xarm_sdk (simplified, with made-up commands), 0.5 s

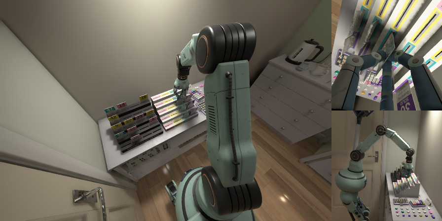R 481 -188 971, -4 0 -100, 100 0 -4, 0, tips 0 -9 146, 6 4 145, -6 4 145. Base. Head -29 52. Camera 38 174 1525, 54 -30 -79, -48 -88 0
arm.set_servo_cartesian([481.5, -187.9, 971.1, -177.4, 0.0, 89.9])
arm.set_gripper_position(1)
arm.move_thumb(0.0, -9.5, 145.9)
arm.move_index(6.2, 4.2, 145.3)
arm.move_middle(-6.1, 4.2, 145.0)
base.move(0.0, 0.0, 0.0)
head.move(-28.8, 51.8)

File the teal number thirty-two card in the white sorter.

arm.set_servo_cartesian([481.6, -188.4, 954.8, -177.5, 0.0, 89.9])
arm.set_gripper_position(0)
arm.move_thumb(0.0, -3.2, 142.4)
arm.move_index(-0.4, 0.0, 141.4)
arm.move_middle(0.0, 0.2, 141.0)
base.move(-0.1, -0.2, 0.0)
